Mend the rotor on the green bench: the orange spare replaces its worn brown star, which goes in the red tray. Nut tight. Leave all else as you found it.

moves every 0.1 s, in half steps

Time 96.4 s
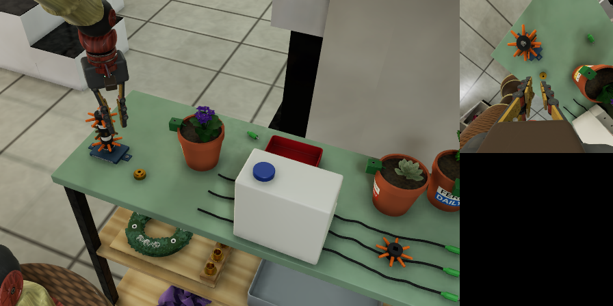C545 R433683460500600500590500543024e420550377

R514528493503466501500
R514528493502466499500
R514528493500464500500
R512528493500464500500
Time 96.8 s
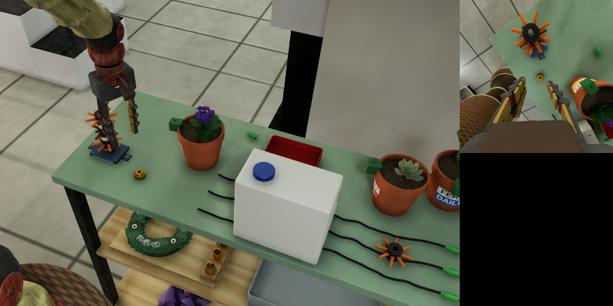C545 R436690459500600500575500566050e422553380

R513528495502466499500
R514530493500466500500
R514530493500466500500
R514532493502466499500
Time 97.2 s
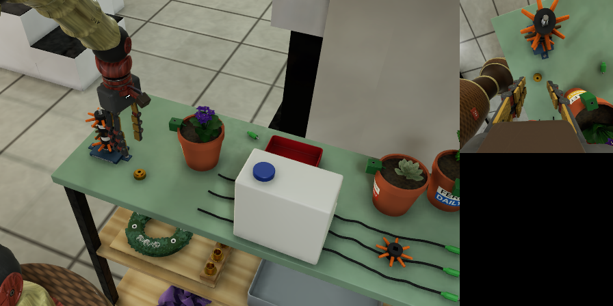C545 R439698458500600500556500583050e424556384

R514538493502466499500
R512544491500468500500
R511552494500474500500
R509556497500480500500
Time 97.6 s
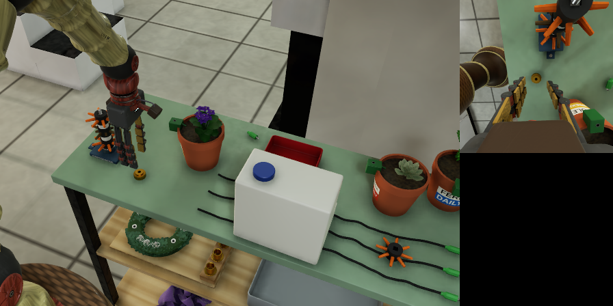C545 R441709457500600500536500593050e426561389

R505558496
R501554496
R501542496502500499500
R501528496
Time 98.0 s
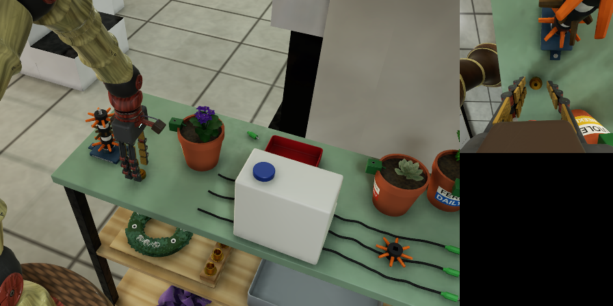C545 R442720457500600500533500594050e428568395

R501516497
R501510497
R499504498
R499500498
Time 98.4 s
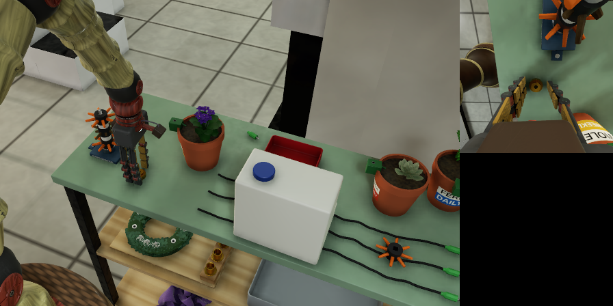C545 R441723457500600500533500594050e428570397

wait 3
R501496497500500500460
R501496497500500500460
R501496497500500500460
hold
